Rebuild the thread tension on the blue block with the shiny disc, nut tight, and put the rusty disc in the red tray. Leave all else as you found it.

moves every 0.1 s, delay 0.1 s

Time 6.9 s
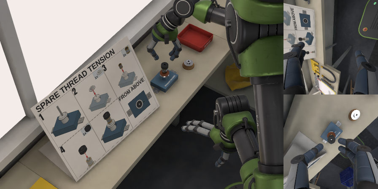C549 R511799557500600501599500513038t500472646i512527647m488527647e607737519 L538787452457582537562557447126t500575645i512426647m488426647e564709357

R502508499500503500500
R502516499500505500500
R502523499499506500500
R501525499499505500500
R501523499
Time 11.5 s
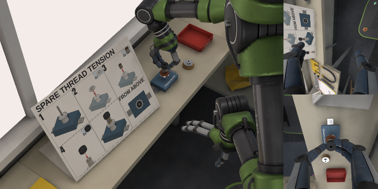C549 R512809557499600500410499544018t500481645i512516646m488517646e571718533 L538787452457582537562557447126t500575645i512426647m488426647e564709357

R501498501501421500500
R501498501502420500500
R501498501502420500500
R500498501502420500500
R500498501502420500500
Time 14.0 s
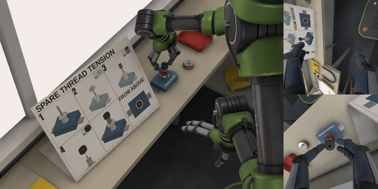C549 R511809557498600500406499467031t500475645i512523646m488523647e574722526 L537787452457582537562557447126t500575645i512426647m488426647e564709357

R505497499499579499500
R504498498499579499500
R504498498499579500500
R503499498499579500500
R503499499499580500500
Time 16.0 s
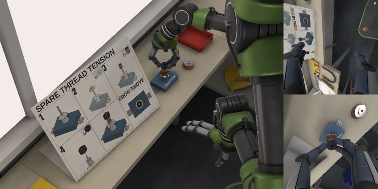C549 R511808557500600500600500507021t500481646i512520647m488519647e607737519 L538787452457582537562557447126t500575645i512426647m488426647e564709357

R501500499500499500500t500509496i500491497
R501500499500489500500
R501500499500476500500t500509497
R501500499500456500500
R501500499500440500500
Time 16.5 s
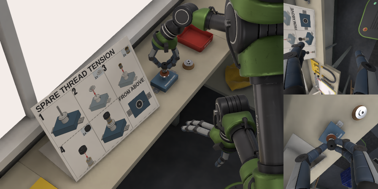C549 R511809557500600500599500516018t500482645i512518646m488517647e606737520 L538787452457582537562557447126t500575645i512426647m488426647e564709357

R502500499500429500500t500507498i500494499m500493498
R502500499499424501500t500508497i500493498m500492497
R502500499499422501500t500510497i500492498m500491497
R502500499498421500500t500511495i500492497m500490496
R502500499499421500500t500512496m500491497
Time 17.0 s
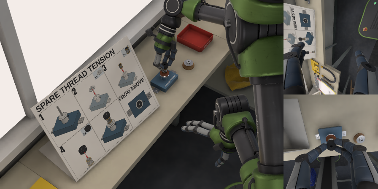C549 R511809557500600501552499585018t500482645i512517646m488516646e595732528 L538787452457582537562557447126t500575645i512426647m488426647e564709357

R502500500499421499500
R502499500499421499500i500493498
R503499500499421499500
R503499500499420499500
R503499500500420499500
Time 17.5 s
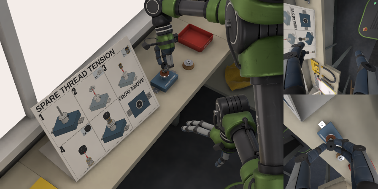C549 R512809557499600501453499588017t500481645i512516646m488516646e578722534 L538787452457582537562557447126t500575645i512426647m488426647e564709357

R503499500500420499500
R502499500501421499500
R502499500501421499500
R501500501501421499500
R501500501502420499500
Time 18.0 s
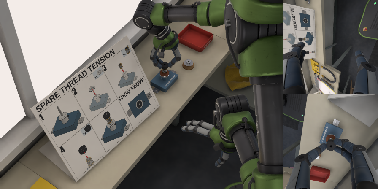C549 R512809557499600499400499504017t500481645i512516646m488515646e572719529 L538787452457582537562557447126t500575645i512426647m488426647e564709357

R501500501502420500500
R501500501502420500500
R500500501502420500500
R500500501502420500500
R500500500502420501500
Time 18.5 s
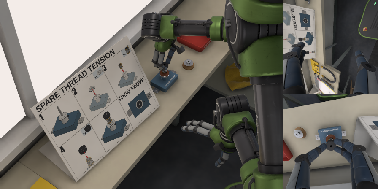C549 R512809557500600498446498416017t500481645i512516646m488515646e584729521 L538787452457582537562557447126t500575645i512426647m488426647e564709357

R500500500502420501500
R500500500501422502500t500509496i500495498m500494498
R500500500501432502500t500503499i500498499m500498499
R500500500502447503500t500499500i500501500m500501500
R500500500502476503500t500498500i500502500m500502500
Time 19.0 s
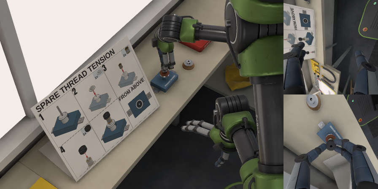C549 R512809557502600498543498410018t500481645i512517646m488516646e601736517 L538787452457582537562557447126t500575645i512426647m488426647e564709357

R501500500501505502500t500497500i500503500m500503500
R501500500500535501500t500496500i500504500m500504500
R501500500500557500500
R501500500501570500500m500504500
R501499501501576500500i500502500m500503500
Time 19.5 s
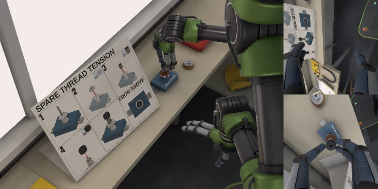C549 R512809557500600499539499408027t500477645i512521646m488520646e601736517 L538787452457582537562557447126t500575645i512426647m488426647e564709357

R501499501502578500500
R502498501501579499500
R503499500501580498500m500501500
R503498500500580498500
R504498500500579498500
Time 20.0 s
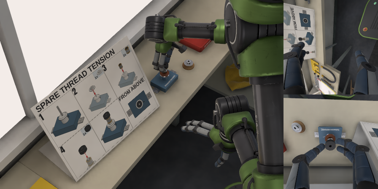C549 R511809557498600499443498418030t500476645i512523646m488523646e584729520 L538787452457582537562557447126t500575645i512426647m488426647e564709357

R504497500500579498500
R505497499500579498500
R505497499499579498500t500499500
R505498498499579499500
R504498498499579499500
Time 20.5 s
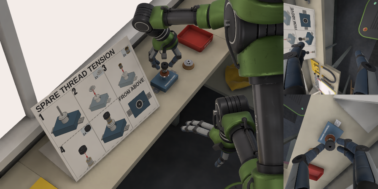C549 R511809557499600501400499508030t500476645i512523646m488523646e571719529 L537787452457582537562557447126t500575645i512426647m488426647e564709357

R503498498499579500500
R502499499499579500500
R502499499499580501500
R502499499499580501500
R502499498499580501500
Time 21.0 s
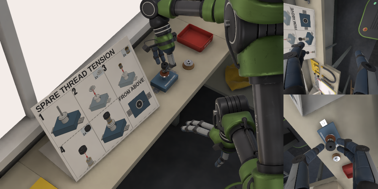C549 R511809557500600502456499590031t500475645i512523646m488523646e578722534 L538787452457582537562557447126t500575645i512426647m488426647e564709357

R501499499499579501500
R501500499499579502500
R501500499499579502500
R501500499500580502500
R500499499500578502500t500503500i500497500m500496500
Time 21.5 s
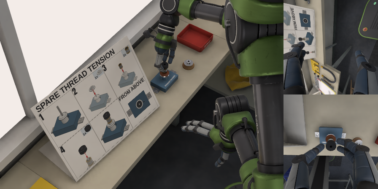C549 R512809557502600501556498583031t500475645i512523646m488523646e595732528 L538787452457582537562557447126t500575645i512426647m488426647e564709357

R499499499500568503500t500504500i500496500m500495500
R499499500501554503500
R499499500501535503500t500504500i500496500m500495500
R500499500501519502500t500504500i500496500m500495500
Rt500504501m500500499
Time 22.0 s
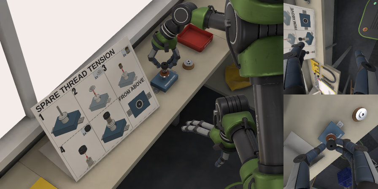C549 R511809557501600499599499513023t500479645i512519646m488519647e606737520 L538787452457582537562557447126t500575645i512426647m488426647e564709357

Rt500499500i500501500m500498499
Rt500504498i500497499m500494498
Rt500508497i500494498m500491498
R501500500500498500500t500508497
R501500500500489500500t500508497i500494498
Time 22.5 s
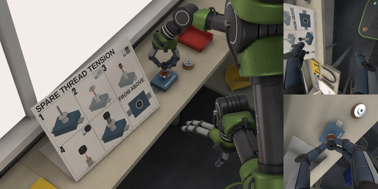C549 R511809557500600500600500506019t500482645i512517646m488518647e607737519 L538787452457582537562557447126t500575645i512426647m488426647e564709357

R501500499500475500500i500494498m500491497
R501500499500456500500
R501500499500440500500t500507498
R501500499500429500500
R501500499499424501500t500509497i500494498
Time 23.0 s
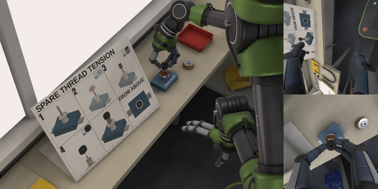C549 R511809557501600501587499550018t500482645i512517646m488518646e603736522 L538787452457582537562557447126t500575645i512426647m488426647e564709357

R501500499499422501500t500510497i500493498m500490497
R502500499498421501500t500511496i500492498
R502499499498421500500i500493498
R502499499499421499500m500490497
R502499499499421499500
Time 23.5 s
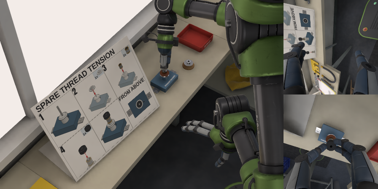C549 R512809557499600501503499600018t500481645i512516646m488517646e588729531 L538787452457582537562557447126t500575645i512426647m488426647e564709357

R503499500499421499500
R503499499499420499500
R503499500500420499500
R503499500500420499500
R503499500501420499500
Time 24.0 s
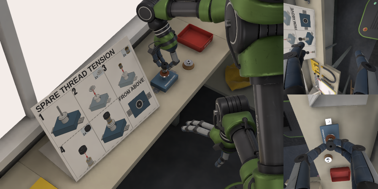C549 R512809557498600500415499553018t500481645i512515646m488516646e573719534 L538787452457582537562557447126t500575645i512426647m488426647e564709357

R502499500501421499500
R502499501502421499500
R501500501502420499500
R501500501502420499500
R501500501502420500500
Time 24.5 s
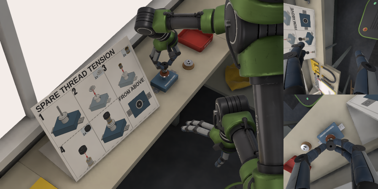C549 R512809557499600499411499454018t500481645i512515646m488516646e575723526 L538787452457582537562557447126t500575645i512426647m488426647e564709357

R501500501502420500500
R500500501502420501500
R500500501502420501500
R500500500502420501500
R500500500502422501500t500509497i500495499m500493498
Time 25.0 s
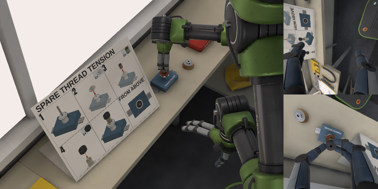C549 R512809557501600498495498400018t500481645i512516646m488516646e592732518 L538787452457582537562557447126t500575645i512426647m488426647e564709357

R500500500502432502500t500503499i500498499m500498499
R500499501502447502500t500499500i500501500m500501500
R500500501501476502500t500498500i500502500m500502500
R500500501501505502500t500497500i500503500m500503500
R501500500500535501500t500497500i500503500m500503500
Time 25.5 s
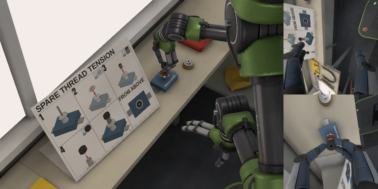C549 R512808557501600500562499421022t500479645i512518646m488519647e604737516 L538787452457582537562557447126t500575645i512426647m488426647e564709357

R501500500500557501500t500498500
R502500500501570500500
R501499501502576500500i500503500m500502500
R501499500502578500500t500499500
R502499500502579499500m500502500
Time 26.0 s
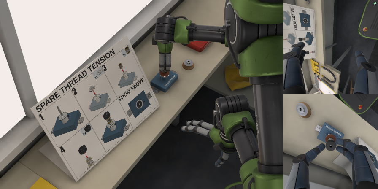C549 R512809557500600499491499400028t500477645i512521646m488522647e595734518 L538787452457582537562557447126t500575645i512426647m488426647e564709357

R503499500501580499500t500499501
R503498500500580498500i500501500
R504498500500579498500
R504497499500579498500
R505497499500579498500
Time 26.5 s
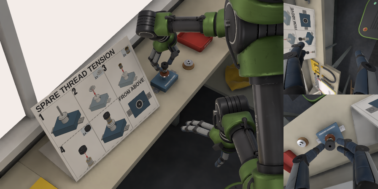C549 R511809557499600500409499458030t500476646i512523646m488523647e577724524 L537787452457582537562557447126t500575645i512426647m488426647e564709357

R505497499499579499500
R505498499499579499500
R504498498499579500500
R503498498499580500500
R502499498498580500500
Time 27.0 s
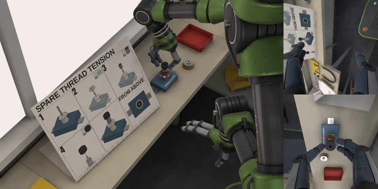C549 R512809557500600502417499556031t500476646i512523646m488523647e571718532 L537787452457582537562557447126t500575645i512426647m488426647e564709357

R502499499498580501500
R501499499498579501500
R501499498499579501500
R501499498499579501500
R501499498499580501500
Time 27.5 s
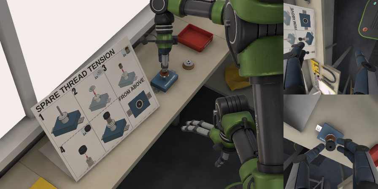C549 R511809557501600501507499600031t500476646i512523646m488523647e584726533 L538787452457582537562557447126t500575645i512426647m488426647e564709357

R501500499499580502500
R501500499500580502500
R501500499500577502500t500505500i500496500m500496500
R500499499501567502500t500506500m500495500
R499499500501554503500t500506500i500496500m500495500
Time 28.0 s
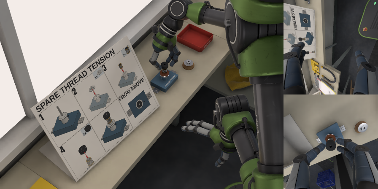C549 R512809557503600500589498545027t500478646i512522646m488522647e601735524 L538787452457582537562557447126t500575645i512426647m488426647e564709357

R499499500501535503500t500501500i500496500m500495500
Ri500496500m500495500
Rt500502499i500501500m500499500
R500499500501503501500t500508497i500498499m500496498
Rt500512496i500494498m500493497
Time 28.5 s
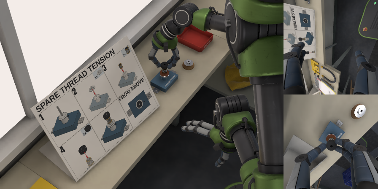C549 R511808557500600500600500507022t500480646i512519647m488518647e607737519 L538787452457582537562557447126t500575645i512426647m488426647e564709357

Rt500515495i500490497m500489496
Rt500513495
R502500500500498500500m500488496
R502500499500489500500
R502500499500475500500t500510496i500492497m500490496
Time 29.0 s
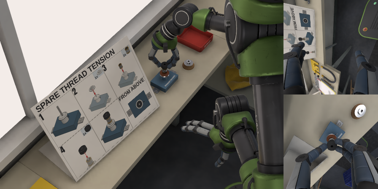C549 R511808557500600500600500507019t500483645i512518646m488518647e607737519 L538787452457582537562557447126t500575645i512426647m488426647e564709357

R502500499500456500500
R502499499500440500500t500511496
R502499499499429500500t500512496m500490497
R502499499499424500500t500513495
R502499500499422500500
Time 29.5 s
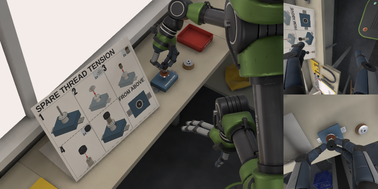C549 R511809557501600501575499566019t500482645i512518646m488517646e601735524 L538787452457582537562557447126t500575645i512426647m488426647e564709357

R502499500499421500500
R502499500498421500500
R502499500498421499500
R503498500499421499500
R503498500499421499500
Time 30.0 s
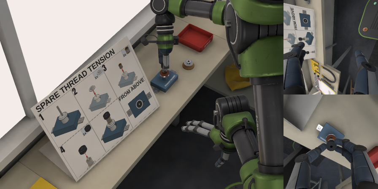C549 R512809556499600501482499598019t500481645i512517646m488517646e584726533 L538787452457582537562557447126t500575645i512426647m488426647e564709357

R503498500499420499500
R503498500500420499500
R502498501500420499500
R502498501501421499500
R501498501501421499500
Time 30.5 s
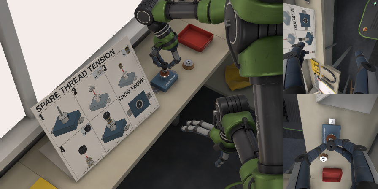C549 R512809557499600499406499534019t500481645i512517646m488517646e572719532 L538787452457582537562557447126t500575645i512426647m488426647e564709357

R501499501501420499500
R501499501502420500500
R500499501502420500500
R500499501502420500500
R500499500502420500500
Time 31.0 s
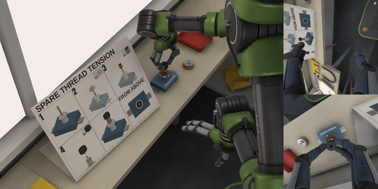C549 R512808557499600498423498437019t500481645i512517646m488516646e578725524 L538787452457582537562557447126t500575645i512426647m488426647e564709357

R500499500502420500500
R500499500502420501500
R500499500501420501500
R500499500501422502500t500510497i500494499m500493498
R500499500502432502500t500503499i500498499m500498499
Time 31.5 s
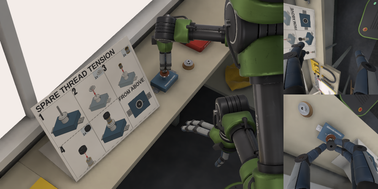C549 R512808557502600498516498401019t500481645i512517646m488517646e595734518 L538787452457582537562557447126t500575645i512426647m488426647e564709357

R500499500502447503500t500499500i500501500m500501500
R501499500502476502500t500498500i500502500m500502500
R501499500501505502500t500497500i500503500m500503500
R501500500500535501500t500497500i500503500m500503500
R501500500500557501500
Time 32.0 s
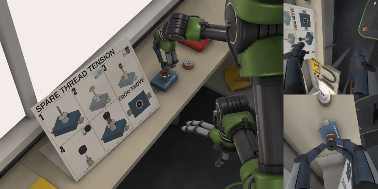C549 R512808557501600500557500418024t500478645i512520646m488520647e604737516 L538787452457582537562557447126t500575645i512426647m488426647e564709357

R501500500500570500500t500498500m500503500
R501499500501576500500i500501500
R501499500502578499500i500501500m500502500
R502499500502579499500
R503499500501579499500
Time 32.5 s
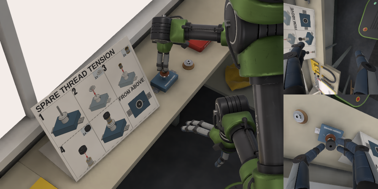C549 R512809557499600499470499404030t500476645i512523646m488523647e592732518 L538787452457582537562557447126t500575645i512426647m488426647e564709357

R504498500501579499500
R504498500500579498500
R504498500499579498500
R504498499499580498500
R504497499499580499500
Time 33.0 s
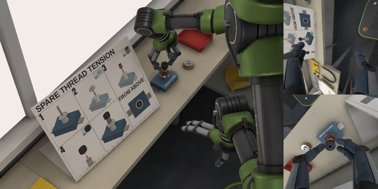C549 R511809557499600500403499477030t500476645i512523646m488523647e575723525 L538787452457582537562557447126t500575645i512426647m488426647e564709357

R504497498499579499500
R504498498499579499500
R503498498498579500500
R503499499498579500500
R502499499498580501500
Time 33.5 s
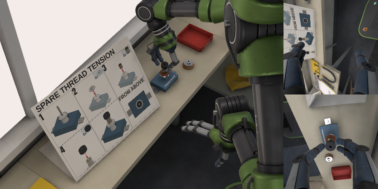C549 R511808557500600502431499572030t500476645i512523646m488523647e573719533 L538787452457582537562557447126t500575645i512426647m488426647e564709357

R502499499499580501500
R501499498499580501500
R501499498499579501500
R501500498499579501500
R501500499499579502500
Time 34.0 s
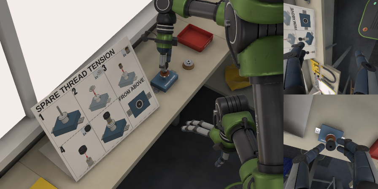C549 R511808557501600501528498596030t500476645i512523646m488523647e588729531 L538787452457582537562557447126t500575645i512426647m488426647e564709357

R501500499500580502500
R500499500500578502500t500504500i500497500m500496500
R500499499500568503500t500505500i500496500m500495500
R499499500501554503500m500495500
R499499500501535503500t500499500i500496500m500495500
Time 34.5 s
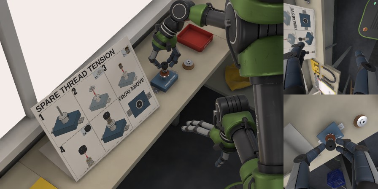C549 R512808557502600499596498529024t500479645i512520646m488520647e603736522 L538787452457582537562557447126t500575645i512426647m488426647e564709357

R499499500501519502500i500496500m500495500
Ri500496500m500499500
Rt500503499i500499500m500497499
Rt500509497i500496498m500493497
Rt500513496i500492497m500489496
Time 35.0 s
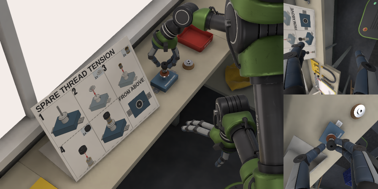C549 R511808557500600500600500506022t500479645i512518647m488518647e607737519 L538787452457582537562557447126t500575645i512426647m488426647e564709357

Rt500512496i500491497m500489496
R501500499500498500500m500489496
R501500499500488500500
R502500499500475500500i500491497m500488496
R502500499500457500500
R502500498500441500500m500489496
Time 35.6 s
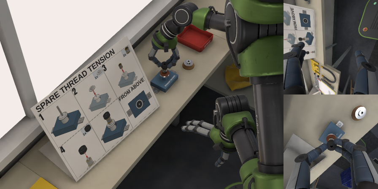C549 R511808557500600500599500516017t500483644i512517646m488517647e606737520 L538787452457582537562557447126t500575645i512426647m488426647e564709357

R502500498500429500500
R502500498499424501500
R502499499498422500500
R502499499498421500500
R502499499498421500500
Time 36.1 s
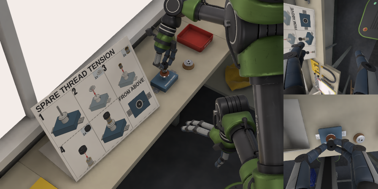C549 R511808557500600502552499585017t500482644i512516646m488517646e595732528 L538787452457582537562557447126t500575645i512426647m488426647e564709357

R502499499499421500500
R503499499499421499500
R503499500499421499500i500494498
R503498500500421499500
R503498500500421499500
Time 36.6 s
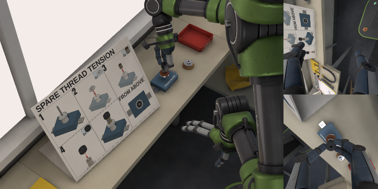C549 R512808556499600501453499588017t500482644i512516646m488516646e578722534 L538787452457582537562557447126t500575645i512426647m488426647e564709357

R503499500501420499500
R503499500501420499500
R502499501501420499500
R502499501501420499500
R501499501502420499500
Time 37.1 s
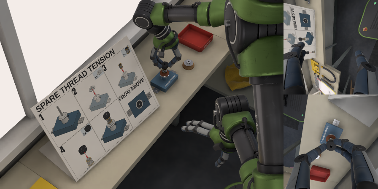C549 R512808557499600499400499504017t500482644i512516646m488516646e572720529 L538787452457582537562557447126t500575645i512426647m488426647e564709357

R501499501502420500500
R500499501502420500500
R500499501502420501500
R500499501502420501500
R500499501502420501500
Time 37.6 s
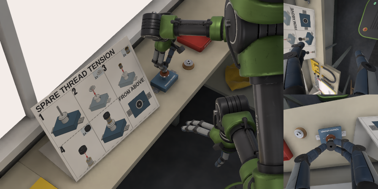C549 R512808557500600498446499416017t500482644i512516646m488516646e584729521 L538787452457582537562557447126t500575645i512426647m488426647e564709357

R500499500502420502500
R500499500502422502500
R500499500502432503500
R500499500502446503500
R500498500501465503500m500491497
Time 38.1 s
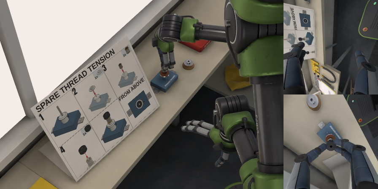C549 R512808557502600499544498410017t500482644i512516646m488516646e602736517 L538787452457582537562557447126t500575645i512426647m488426647e564709357

R500497500501481502500
hold
R500498500500497501500
hold
hold
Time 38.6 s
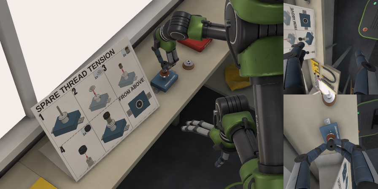C549 R511807557500600500569500427017t500482644i512516646m488517646e606737516 L538787452457582537562557447126t500575645i512426647m488426647e564709357

hold
hold
R501490499
R502481500
R503477506
